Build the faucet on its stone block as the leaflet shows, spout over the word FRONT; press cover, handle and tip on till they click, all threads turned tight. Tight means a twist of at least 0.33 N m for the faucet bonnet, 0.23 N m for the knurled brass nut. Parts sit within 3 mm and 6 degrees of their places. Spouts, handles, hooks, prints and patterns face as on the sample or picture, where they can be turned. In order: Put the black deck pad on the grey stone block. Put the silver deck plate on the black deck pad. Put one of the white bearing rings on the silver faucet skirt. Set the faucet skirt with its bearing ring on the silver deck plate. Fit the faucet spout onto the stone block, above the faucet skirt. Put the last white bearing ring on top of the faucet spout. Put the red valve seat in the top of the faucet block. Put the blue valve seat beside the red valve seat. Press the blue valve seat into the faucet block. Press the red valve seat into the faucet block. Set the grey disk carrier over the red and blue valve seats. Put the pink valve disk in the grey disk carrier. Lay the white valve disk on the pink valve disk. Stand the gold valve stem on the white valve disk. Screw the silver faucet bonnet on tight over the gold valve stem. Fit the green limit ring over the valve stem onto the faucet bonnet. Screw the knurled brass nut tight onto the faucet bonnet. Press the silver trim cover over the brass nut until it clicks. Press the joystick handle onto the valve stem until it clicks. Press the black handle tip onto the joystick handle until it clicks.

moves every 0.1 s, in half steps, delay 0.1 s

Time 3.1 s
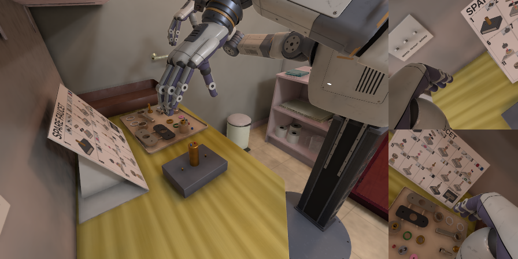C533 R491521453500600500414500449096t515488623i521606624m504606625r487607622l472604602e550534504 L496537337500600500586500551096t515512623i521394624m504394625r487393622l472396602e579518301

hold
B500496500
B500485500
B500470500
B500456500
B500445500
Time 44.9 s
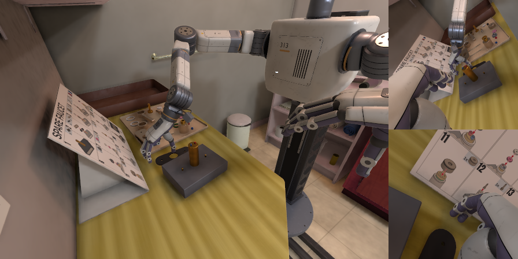C533 R462608377500600500414500448080t515499624i524594626m506594625r490540566l479539560e488524466 L553549309477595522568531434096t515512623i521394624m504394625r487393622l472396602e650542298

R500528498e500510496
R500524500
hold
hold
hold
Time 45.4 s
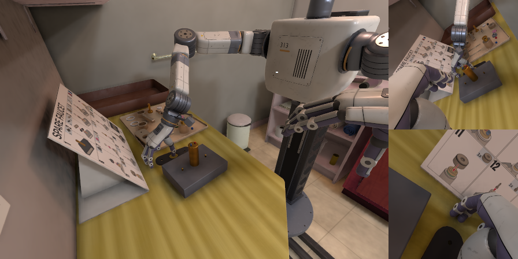C533 R462612377500600500417500445080t515499624i524594626m506594625r490540566l479539560e488526465 L553549309477595522568531434096t515512623i521394624m504394625r487393622l472396602e650542298

R506500504
R514500509
R523500515
R529500519
R539500524
R547500532e499490526
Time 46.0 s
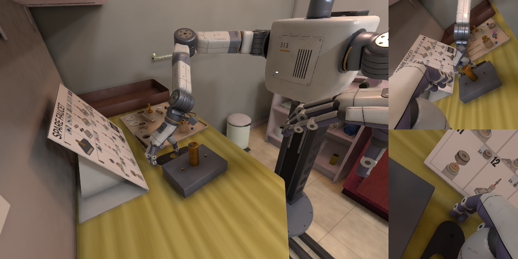C533 R466612380500600500417500445080t515499624i524594626m506594625r490540566l479539560e488525468 L553549309477595522568531434096t515512623i521394624m504394625r487393622l472396602e650542298

R554500538
R558500540
R560500540
R560500540
R560502540e499498526
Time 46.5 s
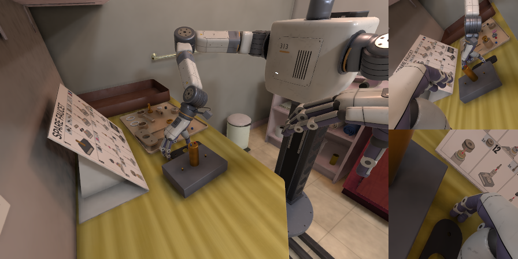C533 R479612388500600500417500445080t515499624i524594626m506594625r490540566l479539560e487525475 L553549309477595522568531434096t515512623i521394624m504394625r487393622l472396602e650543298

R558502540e499498526
R560502540e501502520
R560502540e501506520
R560500540e501504518
R558498540e501504518
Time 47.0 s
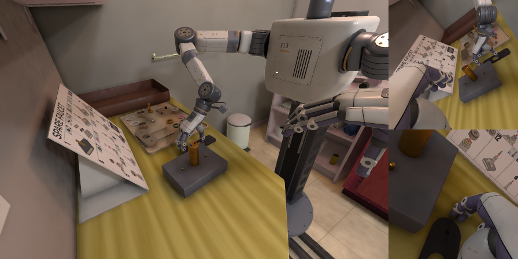C533 R493613398500600500417500445080t515499624i524594626m506594625r490540566l479539560e487525481 L553549309478595522568531434096t515512623i521394624m504394625r487393622l472396602e650543298

R558500540e501506514
R558500538e500508510
R551500534
R541502528
R531502521
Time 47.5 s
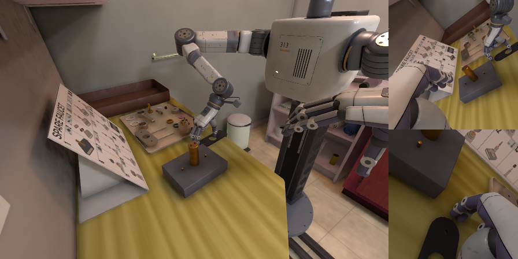C533 R506612407500600500417500445080t515499624i524594626m506594625r490540566l479539560e488527484 L553549309477595522568531434096t515512623i521394624m504394625r487393622l472396602e650542298

R525500517
R521500513
R518500511
R512500507
R506500504
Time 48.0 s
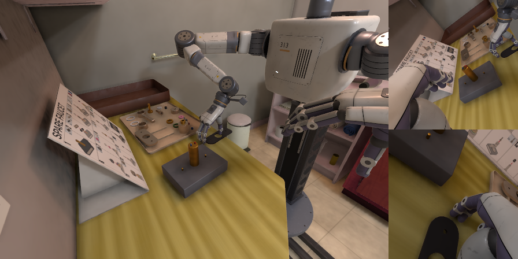C533 R513612411500600500417500445080t515499624i524594626m506594625r490540566l479539560e488529485 L553549309478595522568531434096t515512623i521394624m504394625r487393622l472396602e650542298

hold
hold
R502484500500496500500t500504500i500497500m500495500e502482500
R502470502500492500500
R504468504500480500500t500504500i500497500m500495500
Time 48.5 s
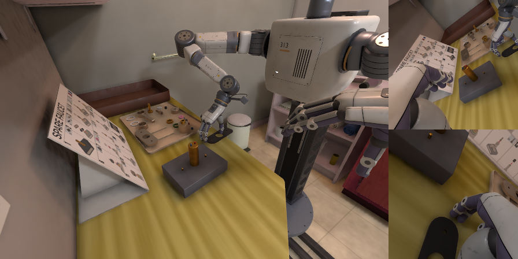C533 R513611411500600500417500444076t515501625i524593626m506592625r490540566l479539560e488528485 L553549309478595522568531434096t515512623i521394624m504394625r487393622l472396602e650542298

R508480506500468500500t500504500i500497500m500497500e506488550
R510490510500458500500i500497500e511500562
R512492509500456500500t500499500i500501500e513504562
R512494509500456500500t500505500i500499500m500497500r500500499l500500499e515510563
R514496509500456500500t500501500i500498500m501500500r500500499l501500500e514506559
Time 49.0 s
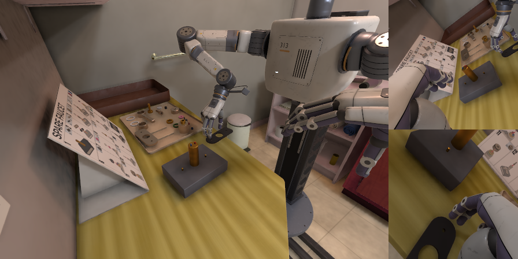C533 R516607413500600500437500423069t515505625i524590626m506588625r490540566l479539560e490525496 L553549309478595522568531434096t515512623i521394624m504394625r487393622l472396602e650542298

R514498511500456500500t500506500m500497500l500500499e516504553
R512498511500456500500t500499500m500501500r500500501l501500500e516502551
R512498509500456500500e516504545
R512498509500456498500l500500501e518508541
R514498509500456498500e515504535
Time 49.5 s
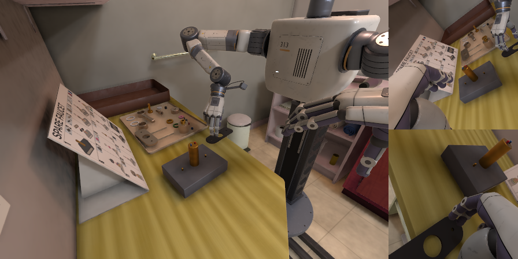C533 R519606415499600501469500405065t515507625i524588626m506587625r490540566l479539559e493526508 L553549309477595522568531434096t515512623i521394624m504394625r487393622l472396602e650542298

R512498509500456500500e513502531
R512500509500456500500e511504526
R512500511500456500500e509496518
R514500511500454500500e506496512
R512498509500454500500e504498508
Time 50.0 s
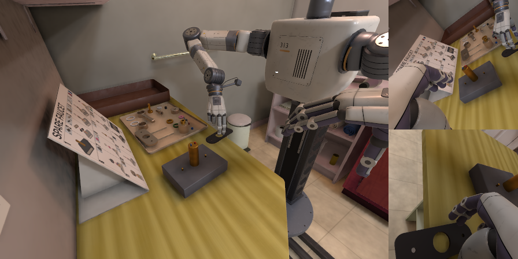C533 R522606418500600500508500400066t515507625i524588626m506587625r490540567l479539560e496527515 L553549309477595522568531434096t515512623i521394624m504394625r487393622l472396602e650542298

R514502509500454500500e502504506
R514500509500456500500
R514502511500456500500
R514502511500454500500
R514504511500454500500
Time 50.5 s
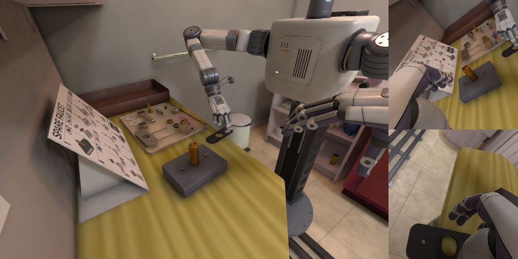C533 R525606420500600500540500408066t515507625i524588626m506587625r490540567l479539560e497526515 L553549309478595522568531434096t515512623i521394624m504394625r487393622l472396602e650542298

R514504509500456500500
R510510508500462500500
R508516506500470498500
hold
R502506500500494500500
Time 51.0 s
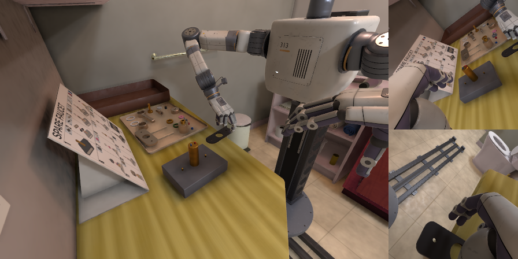C533 R528608422500600500566500425066t515507625i524588626m506587625r490540567l479539560e495528511 L553549309478595522568531434096t515512623i521394624m504394625r487393622l472396602e650542298

hold
hold
hold
R500516502
R500530502
R500534502
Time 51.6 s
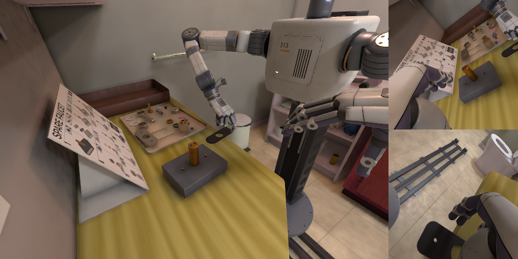C533 R528610422500600500567500426066t515507625i524588626m506587625r490540567l479539560e494529511 L553549309477595522568531434096t515512623i521394624m504394625r487393622l472396602e650542298

R500524500
R500512500
hold
hold
hold
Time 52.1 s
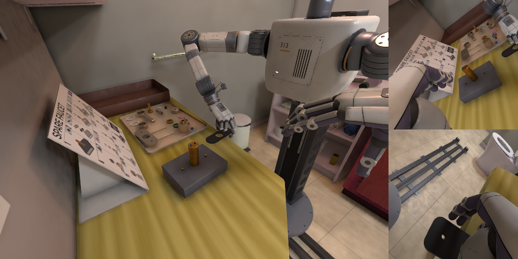C533 R528614422500600500567500425066t515507625i524588626m506587625r490540567l479539560e494530510 L553549309477595522568531434096t515512623i521394624m504394625r487393622l472396602e650542298

Rt500511500i500490500m500488500
hold
Rt500509500i500490500m500495500
Rt500498500i500499500m500499500
Rt500507499i499497499m500495499r500500499l500500499
Rt501516498i499493499m500491498r500500497l501500497
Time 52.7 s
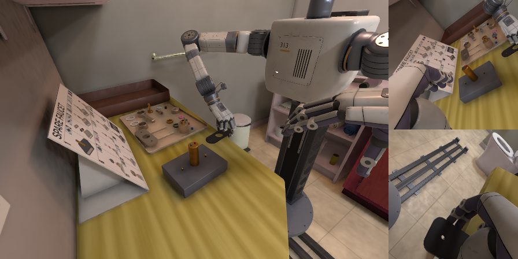C533 R528614422500600500567500425052t515513625i524579626m506580626r490540567l479539560e494530510 L553549309477595522568531434096t515512623i521394624m504394625r487393622l472396602e650542298

Rt502523496i499490498m500489497
Rr500500497l501501497
Rt501523496i499488498m500487497r500500497l501500497
Rr500500497l500500498
Rr500500497l500500498
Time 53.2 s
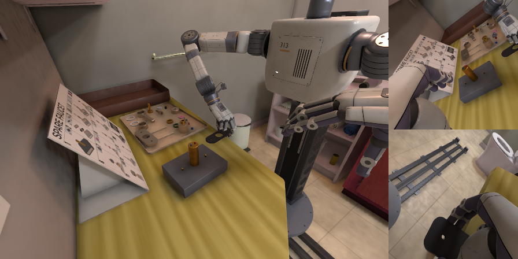C533 R528614422500600500567500425049t515514624i524578625m507578625r490540562l479540556e494530510 L553549309478595522568531434096t515512623i521394624m504394625r487393622l472396602e650542298

hold
Rm499488497r500501497l500501498
R500498500
R500488500e500486502
R498476498r500501498l500501498
R490470490
